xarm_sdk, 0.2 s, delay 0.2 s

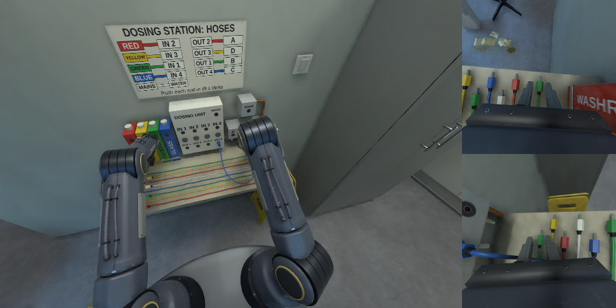R 633 -329 44, 36 -51 -78, -93 -20 -30, 25. L 643 324 37, 0 50 -87, 100 0 0, 25. Base. Camera 51 -20 706, 66 -17 -73, -25 -97 0
right.set_servo_cartesian([633.5, -328.8, 44.1, -159.2, -33.4, -89.6])
right.set_gripper_position(193)
left.set_servo_cartesian([643.2, 323.6, 37.0, -179.8, -29.9, 89.9])
left.set_gripper_position(192)
base.move(0.0, 0.0, 0.0)

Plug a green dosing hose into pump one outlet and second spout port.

right.set_servo_cartesian([640.6, -329.5, 22.5, -159.3, -33.4, -89.1])
left.set_servo_cartesian([645.1, 322.6, 14.9, -179.8, -29.9, 89.9])
base.move(0.1, 0.0, 0.0)
